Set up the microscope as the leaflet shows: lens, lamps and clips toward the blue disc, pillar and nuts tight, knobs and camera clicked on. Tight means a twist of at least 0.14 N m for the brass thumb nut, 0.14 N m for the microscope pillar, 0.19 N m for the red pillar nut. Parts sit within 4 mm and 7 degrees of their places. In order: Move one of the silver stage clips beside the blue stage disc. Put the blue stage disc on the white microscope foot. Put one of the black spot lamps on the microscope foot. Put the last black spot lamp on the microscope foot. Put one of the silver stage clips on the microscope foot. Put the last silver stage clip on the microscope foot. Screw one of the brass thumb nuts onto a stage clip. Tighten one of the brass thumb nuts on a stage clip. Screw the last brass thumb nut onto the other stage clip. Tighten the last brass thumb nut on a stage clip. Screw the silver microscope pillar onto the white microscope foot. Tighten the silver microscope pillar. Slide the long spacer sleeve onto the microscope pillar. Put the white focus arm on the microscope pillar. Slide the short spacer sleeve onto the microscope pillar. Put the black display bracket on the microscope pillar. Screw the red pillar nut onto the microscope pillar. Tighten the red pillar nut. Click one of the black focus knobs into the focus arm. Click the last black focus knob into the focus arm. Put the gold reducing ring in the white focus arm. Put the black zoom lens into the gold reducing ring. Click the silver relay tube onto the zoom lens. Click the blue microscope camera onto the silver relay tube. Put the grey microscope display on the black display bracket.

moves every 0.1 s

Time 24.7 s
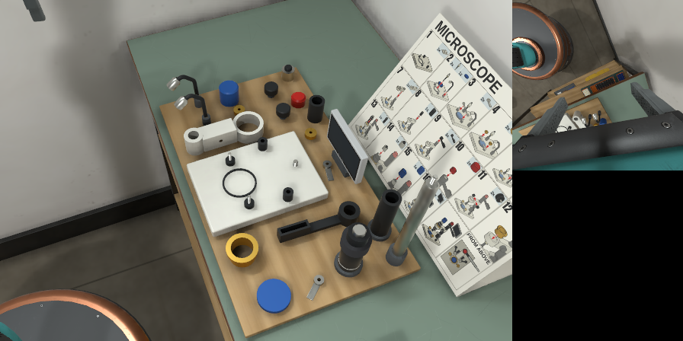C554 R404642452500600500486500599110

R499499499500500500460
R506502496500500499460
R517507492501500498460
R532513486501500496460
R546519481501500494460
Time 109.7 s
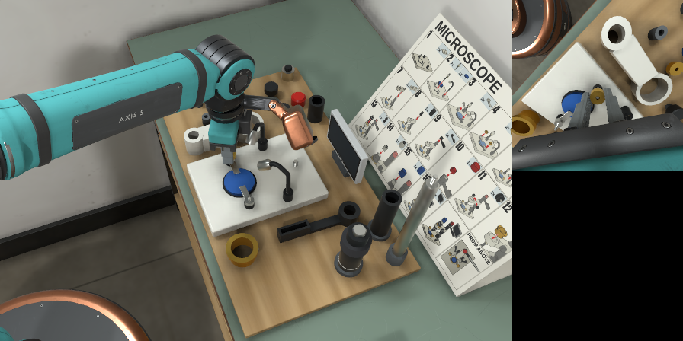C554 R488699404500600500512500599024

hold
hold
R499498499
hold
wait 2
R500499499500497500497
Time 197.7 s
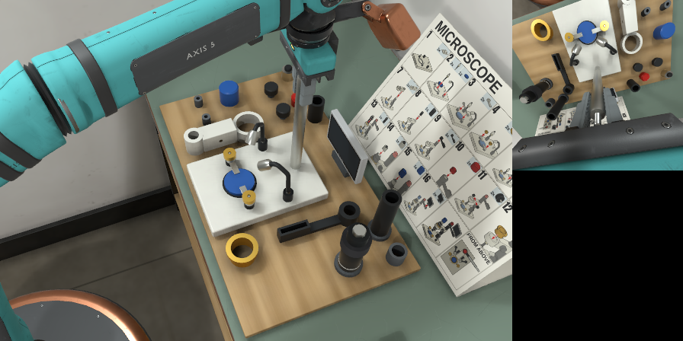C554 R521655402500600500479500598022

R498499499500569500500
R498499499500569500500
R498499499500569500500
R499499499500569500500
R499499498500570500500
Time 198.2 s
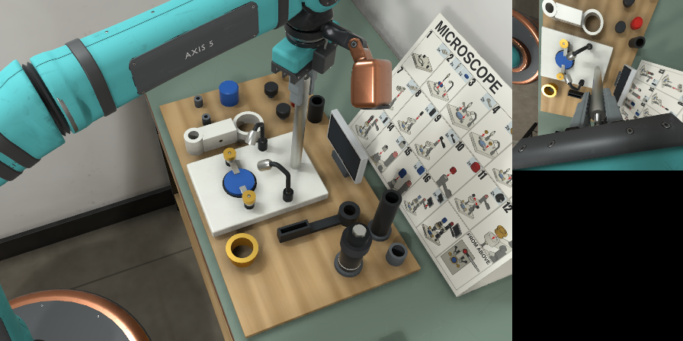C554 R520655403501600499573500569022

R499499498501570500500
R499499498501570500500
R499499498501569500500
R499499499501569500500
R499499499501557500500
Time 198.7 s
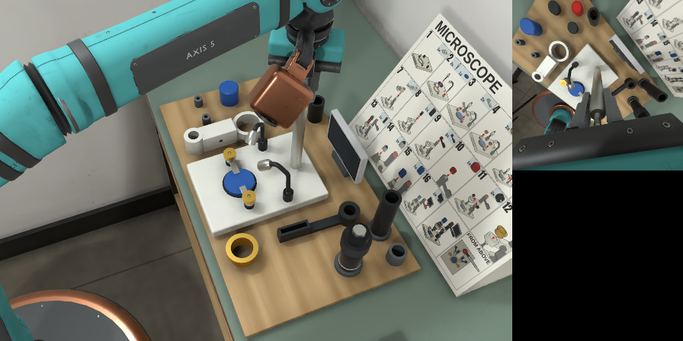C554 R520655402500600500596500472022

R499499499501535500500
hold
R499499499500505500500
hold
hold
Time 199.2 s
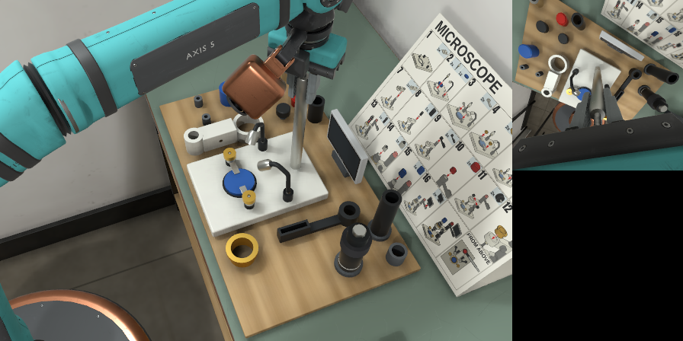C554 R521655402500600500588500453022

hold
R499499499500514500500
R499499499500526500500
R499499499500524500500
R499499499500514500500
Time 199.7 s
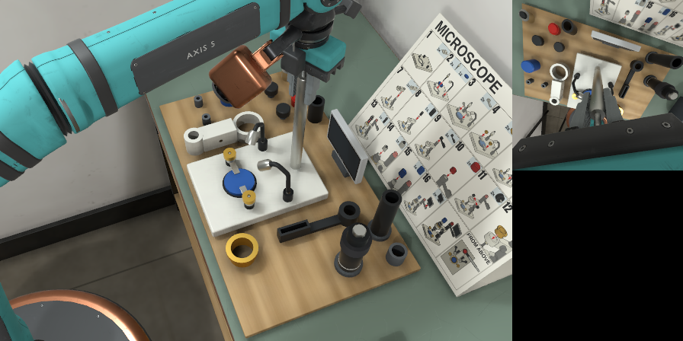C554 R521655402500600500576500435022

hold
hold
hold
R499499499501500500511
hold
hold
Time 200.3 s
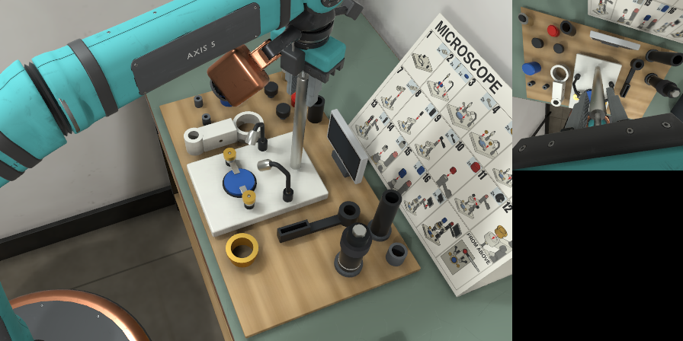C554 R521655402500600500574500433033

hold
hold
hold
R499487498500500499525
R499476498500498499500
R499468497500487498500
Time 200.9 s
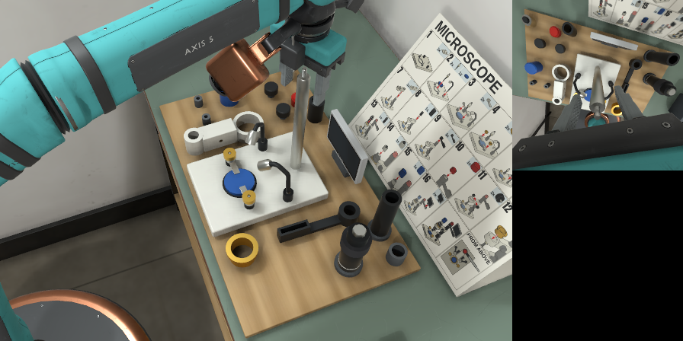C554 R520651402500600500575500434058

R499469496500473496500
R500472494499459494500
R500475493498450492500
R501478492497446492500
R501480492495445491500
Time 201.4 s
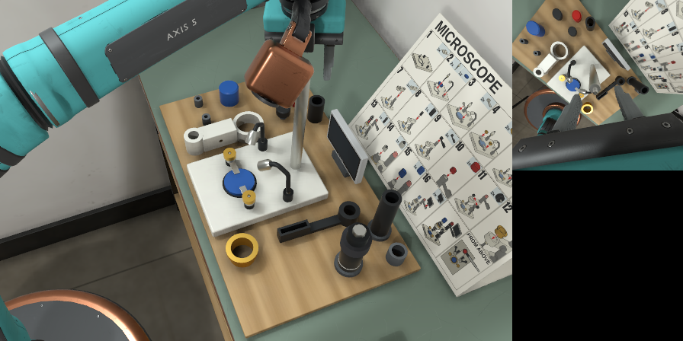C554 R521640400509600501599491494058

R501482491494446491500
R501482491493446491500
R501483490492446491500
R502484489491446491500
R502487488489446490500
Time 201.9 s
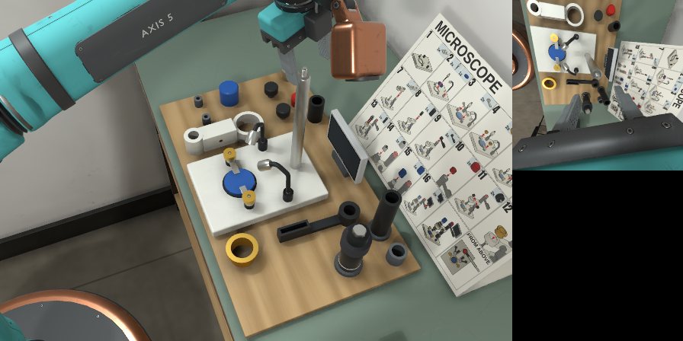C554 R522633396521598502570484570058

R502488487488447490500
R502490486487447490500
R503491485486448491500
R504494485485448490500
R505495484483448490500
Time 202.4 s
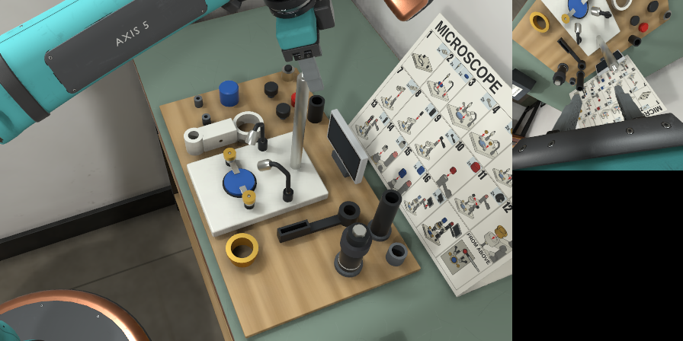C554 R524630391531595503504496600058

R504498482482448490500
R505501481481449490500
R506505479480449490500
R507507478479450490500
R508512475477451490500
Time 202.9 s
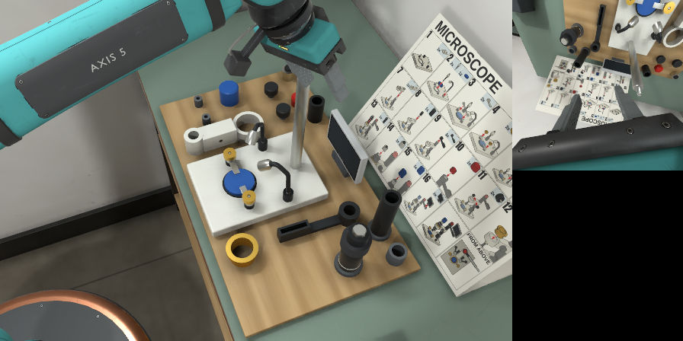C554 R527632383543590504430530565058

R509516473476451490500
R509520472475452489500
R510522471474452489500
R510524471473453489500
R511525472471454490500
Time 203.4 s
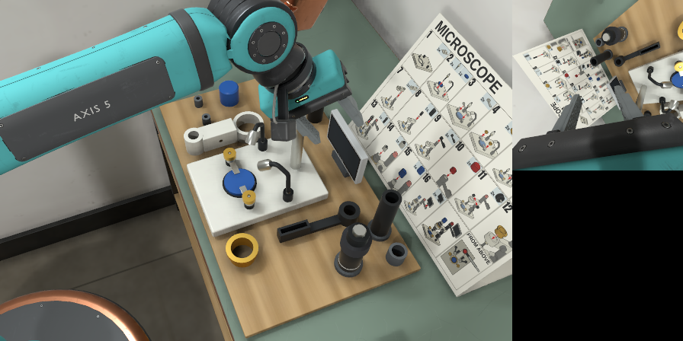C554 R532642371554584506417554488058

R512526475470455490500
R514528477469455490500
R516531481468456489500
R519534485467457489500
R523539492466458489500
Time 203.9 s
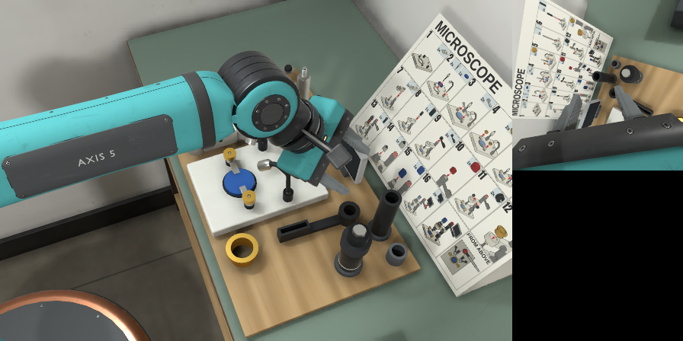C554 R539655362563577507458541419058

R527543498465459489500
R529545506468464490500
R528543511472469491500
R523534513480478494500
R516523510487486496500
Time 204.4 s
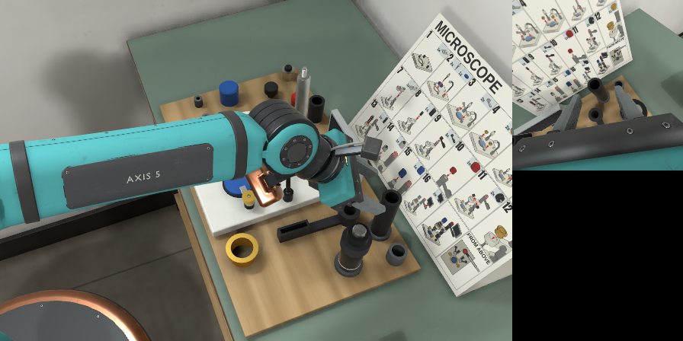C554 R551673366570571508506504400058

R508511506493493498500
hold
hold
hold
R505504500500500500488
R511510501
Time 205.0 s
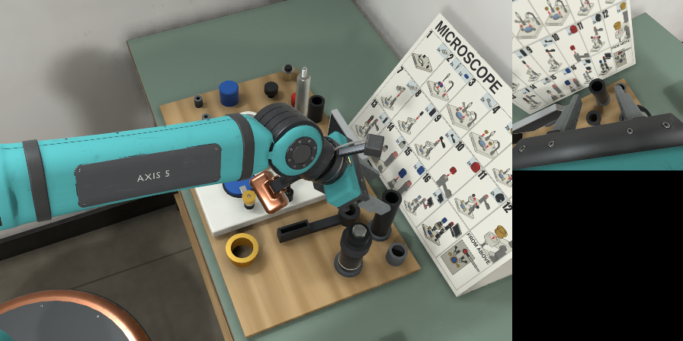C554 R553675367570571507511500401052

R517515502
R518517502
R515514501
R511512501
R506506500
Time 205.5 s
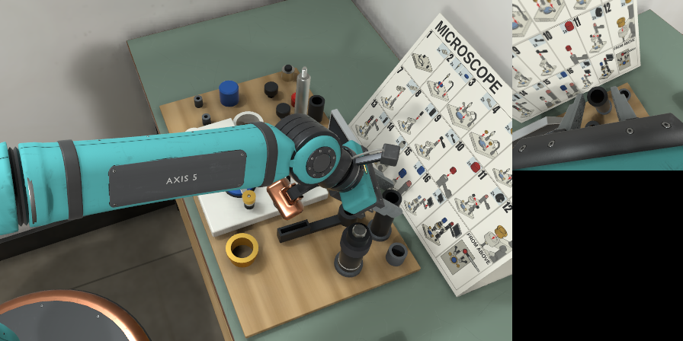C554 R560682368570571507511500401046

hold
hold
hold
R499498500500500500460
R499498500500500500460
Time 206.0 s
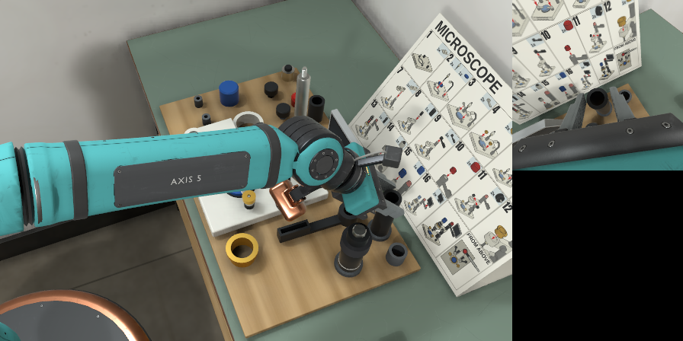C554 R561683368570571507511500401042

R499498500500500500460
R499499499500500500490
R499492499501500500490
R499480499501500500490
R497463501500499500500
R494448505500498500500
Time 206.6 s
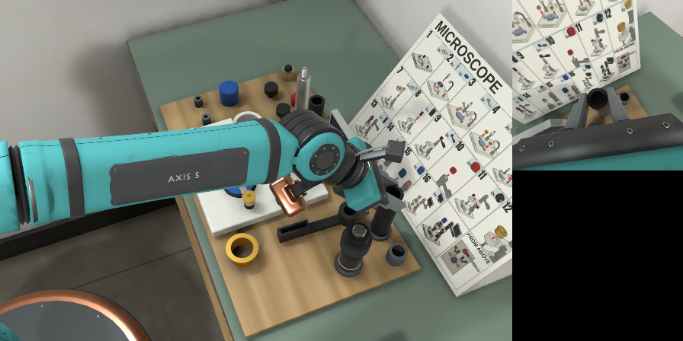C554 R560680368570571508511500401033

R487439511500497499500
R480437517500496499500
R474439522500495499500
R472442525500495500500
R470443527500495500500
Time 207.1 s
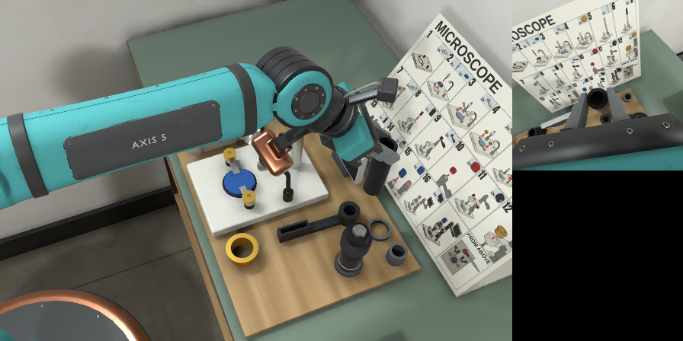C554 R552653375570571512517500401033

R469444528500495500500
R469444528501494499500
R469443528501494499500
R469443527501494500500
R469444527500495500500
